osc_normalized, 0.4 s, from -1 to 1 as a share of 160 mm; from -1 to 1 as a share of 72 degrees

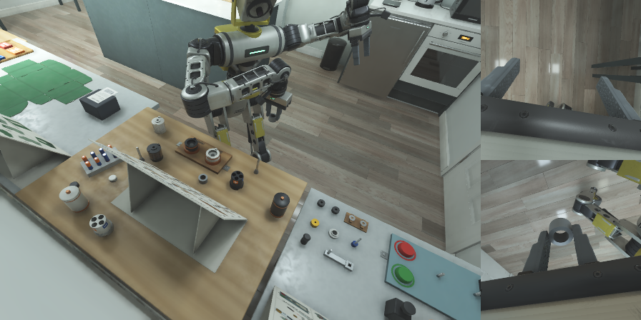R 326 -37 132, -8 16 -98, -90 -44 0, 32. L 337 372 304, 45 16 -88, 34 -94 0, 110. Base. Camera 885 -565 704, -54 38 -75, 50 86 7

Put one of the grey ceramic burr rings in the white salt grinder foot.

[0.000, 0.000, 0.000, 0.000, 0.000, 0.000, 0.53, 0.000, 0.000, 0.000, 0.000, 0.000, 0.000, -1.00, -0.445, 0.011, -0.044]
